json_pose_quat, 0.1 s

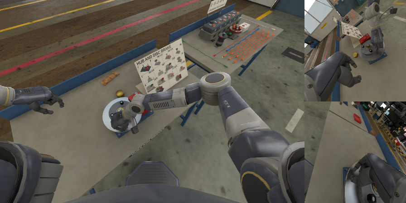R 340 172 107, 0 0 -100, -16 99 0, 6, tips 14 31 125, 16 60 125, 6 43 74, -10 40 66, -22 39 60. L 352 411 310, 1 0 -100, -70 71 0, 16, tips 15 -25 124, 15 -69 126, 6 -44 74, -10 -40 66, -22 -39 59. Base. Head 0 57. Camera 102 2 756, 54 0 -84, 0 -100 0
{"right": {"position": [0.340, 0.172, 0.107], "rotation": [0.001, 0.078, -0.997, -0.002], "gripper": 0.006, "thumb": [0.014, 0.031, 0.125], "index": [0.016, 0.060, 0.125], "middle": [0.006, 0.043, 0.074], "ring": [-0.010, 0.040, 0.066], "little": [-0.022, 0.039, 0.060]}, "left": {"position": [0.352, 0.411, 0.310], "rotation": [0.003, -0.381, 0.925, -0.001], "gripper": 0.016, "thumb": [0.015, -0.025, 0.124], "index": [0.015, -0.069, 0.126], "middle": [0.006, -0.044, 0.074], "ring": [-0.010, -0.040, 0.066], "little": [-0.022, -0.039, 0.059]}, "base": [0.000, 0.000, 0.000], "head": [0.002, 0.999]}

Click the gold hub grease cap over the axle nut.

{"right": {"position": [0.341, 0.165, 0.099], "rotation": [0.002, 0.100, -0.995, -0.001], "gripper": 0.009, "thumb": [0.015, 0.030, 0.124], "index": [0.015, 0.062, 0.125], "little": [-0.021, 0.039, 0.060]}, "left": {"position": [0.352, 0.412, 0.310], "index": [0.015, -0.068, 0.126], "little": [-0.021, -0.039, 0.059]}}
